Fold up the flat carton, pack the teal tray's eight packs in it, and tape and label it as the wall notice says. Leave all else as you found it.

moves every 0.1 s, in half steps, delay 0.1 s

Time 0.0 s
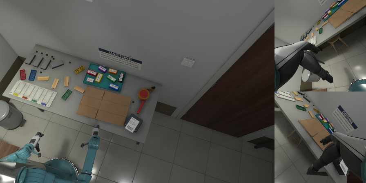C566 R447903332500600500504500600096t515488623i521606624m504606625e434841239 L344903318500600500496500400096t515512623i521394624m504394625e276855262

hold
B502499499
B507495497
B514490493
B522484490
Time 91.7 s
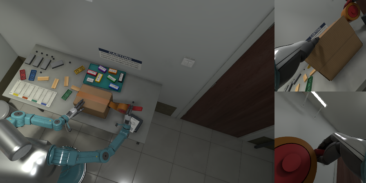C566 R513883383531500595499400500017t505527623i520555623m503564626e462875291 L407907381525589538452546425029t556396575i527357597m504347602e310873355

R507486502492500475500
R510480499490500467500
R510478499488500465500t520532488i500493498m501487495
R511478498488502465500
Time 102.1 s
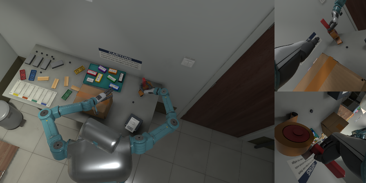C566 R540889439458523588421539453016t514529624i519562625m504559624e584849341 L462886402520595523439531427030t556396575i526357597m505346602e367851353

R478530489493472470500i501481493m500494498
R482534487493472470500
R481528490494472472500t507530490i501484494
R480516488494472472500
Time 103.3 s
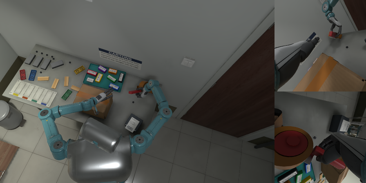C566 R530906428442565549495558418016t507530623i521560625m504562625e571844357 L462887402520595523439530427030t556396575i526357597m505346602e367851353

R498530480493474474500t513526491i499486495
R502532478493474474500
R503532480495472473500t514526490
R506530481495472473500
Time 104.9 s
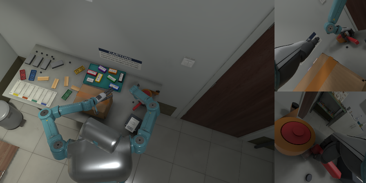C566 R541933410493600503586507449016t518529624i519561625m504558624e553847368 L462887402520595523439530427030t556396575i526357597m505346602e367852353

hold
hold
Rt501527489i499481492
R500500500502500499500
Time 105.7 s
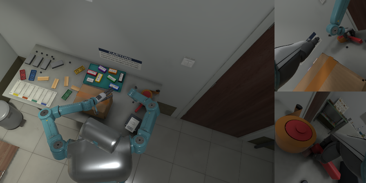C566 R544935408501600501595500468015t520530624i521563625m504558625e555847367 L462887402520595523439531427030t556396575i526357597m505346602e366852353

R514500497501464502500t498526490i499481493m500496498
R514502497500466500500t498521493i499485495m500497499
R508502498499476498500t499508498i500494499m500499500
Rt501500500i500501500m500501500
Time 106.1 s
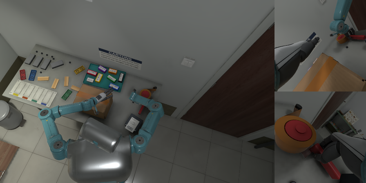C566 R546935408500600502600500490016t519530624i521563625m504559625e560845365 L462887402520595523439531427030t556396575i526357597m505346602e366852353

Rt501499500i500501500m500501500
Rt500498500i500502500m500502500
Rt500498500i500502500m500503500
Rt499495500i500505500m500506500
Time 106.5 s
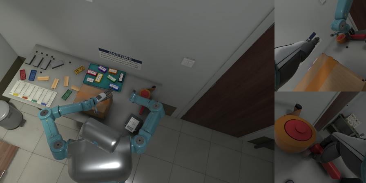C566 R547935408500600502600500495020t520527624i521565626m504560625e560845365 L462887402520595523439530427030t556396575i526357597m505346602e366852353

Rt497491500i500509499m500512500
R500498500t496494500i500506499
Ri500504500
Rt497500500
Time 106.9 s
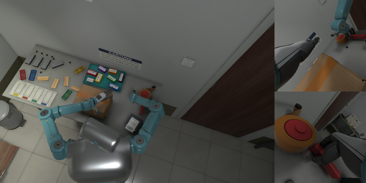C566 R547935408500600501600500495037t517520624i521573625m504572625e560845365 L462887402520595523439530427030t556396575i526357597m505346602e366852353

Rm500501500
R500496500t499500500
R500468500
R500434500
R500416500
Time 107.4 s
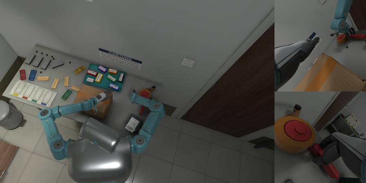C566 R547932408500600502600500495038t515520624i521574626m504573625e561843365 L462887402520595523439530427030t556396575i526357597m505346602e366852353

R500416500
R500444500
hold
hold
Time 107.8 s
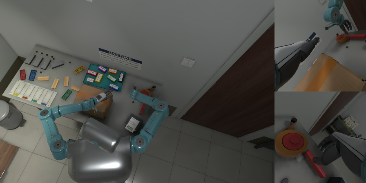C566 R547916408500600502600500495038t515520624i521574626m504573625e567835363 L462886402520595523439531427030t556396575i526357597m505346602e366852353

hold
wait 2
R499500498
hold
hold
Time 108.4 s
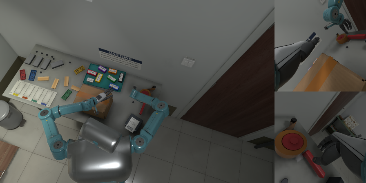C566 R547916408500600502600500495038t515520624i521574626m504573625e567835363 L462887402520595523439530427030t556396575i526357597m505346602e366852353

hold
L500472500
L500446500
L500458500
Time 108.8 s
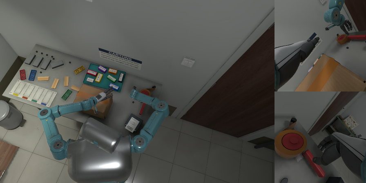C566 R547916408500600502600500495038t515520624i521574626m504573625e567835363 L462883402520595523439531427030t556396575i526357597m505346602e366851354

L500484500
hold
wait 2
Lt510508504i499504505m500502502
Lt522533520i498513513m500511510
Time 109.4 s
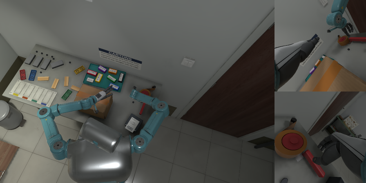C566 R547916407500600502600500495038t515520624i521574626m504573625e567835363 L462879402520595523439530427030t556396575i526357597m505346602e366848355

Lt514562538i496527522m500525518
Lt481586545i496528520m500538519
Lt442588531m500533512
Lt448556515i498514507m500522506
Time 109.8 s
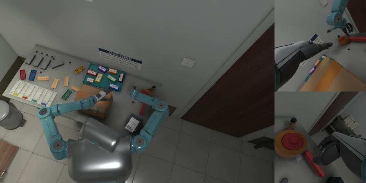C566 R547916407500600502600500495038t515520624i521574626m504573625e567835363 L462879402520595523439530427070t564466618i522384619m505378622e366848355

Lt464531499m500510502
Lt486512497
hold
R500498500 L500498500t497503499e503518494
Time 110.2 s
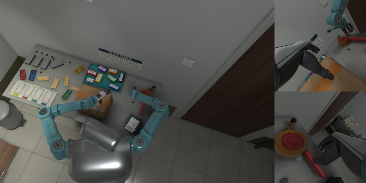C566 R547916407500600502600500495038t515520624i521574626m504573625e567835363 L462879402520595523439530427096t518509624i521393624m505393625e366848355

R499494498e506514490 L502494499e520564478
R499492498e509526484 L502492499e537594464
Re508528485 L500496500e541590462
L498500501e528554476
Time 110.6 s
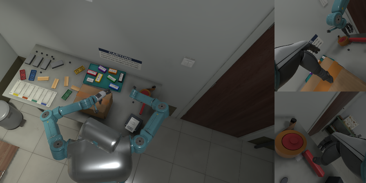C566 R546915407500600502600500495038t515520624i521574626m504573625e568838361 L462878402520595523439530427096t515512623i521394624m505393625e372863349

hold
hold
hold
hold
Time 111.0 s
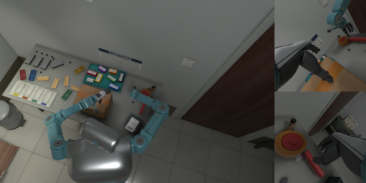C566 R546915407500600502600500495038t515520624i521574626m504573625e568839361 L462878402520595523439530427096t515512623i521394624m505393625e374866348

B503504492
B509512478
B516521461
R498500504 B523528448
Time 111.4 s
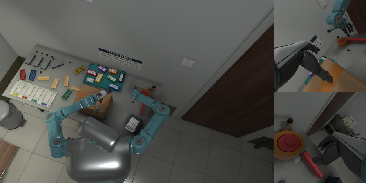C566 R549915406500600502600500490038t515520624i521574626m504573625e568839359 L464878404521595522435530430096t515512623i521394624m505393625e373865352

B527533439
B529535434
B529534434
B526531439
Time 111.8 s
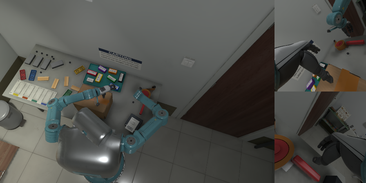C566 R555915399501600502596500471038t515520624i521574626m504573625e565839350 L471878414525595518423530444096t515512623i521394624m505393625e373865378

B522526449
B516520462
B509512478
hold
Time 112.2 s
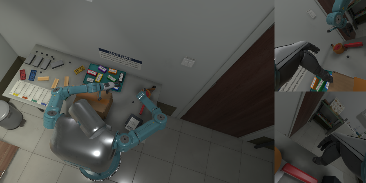C566 R560915394501600501591500458038t515520624i521574626m504573625e562839343 L479878420527595514416530455096t515512623i521394624m505393625e377865401

hold
hold
hold
hold
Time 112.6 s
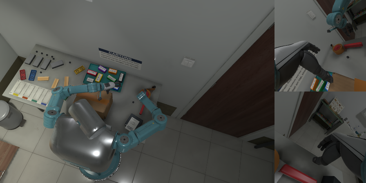C566 R560915393501600501591500458038t515520624i521574626m504573625e562839342 L479878420527595514416530455096t515512623i521394624m505393625e377865403

hold
hold
R497494500500504516500t500495500i500504500m500505500 L476460504488492505500
R494488501500510531500t500490500i500510500m500510500 L451422509475486511500
R494486501501512537500t500485500i500515500m500515500 L433412509470490509500
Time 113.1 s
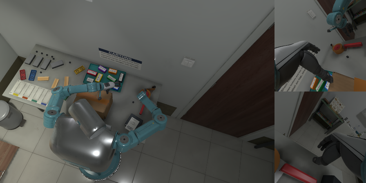C566 R559915393497600501590503457039t515520624i521574626m504574625e563839342 L477875420526596511416528453096t515512623i521394624m505394625e377864404

R494488501499512538500t500482500i500517500m500517500 L421426507465498502500
R493488502499512538500t500483500i500517500m500518500 L409446513465508495500
R492486501499512538500t500483499i500516499m500518500 L401464519468514489500
R492486501501514537500t500487499i500511499 L394486524470518483500
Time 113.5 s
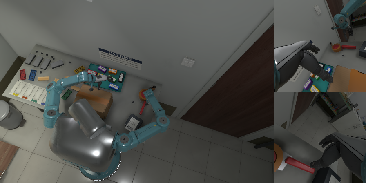C566 R557912394470595503581527449078t515500625i521594626m504594625e565837338 L461859421524597489417514446096t515512623i521394624m505394625e368855407

R490486500501514537500i500506499 L391502524477522478500
R487484500501514537500 L389516525482522475500
R487482500502516535500 L390524523486520476500
R486480499502516535500 L393532520491518477500
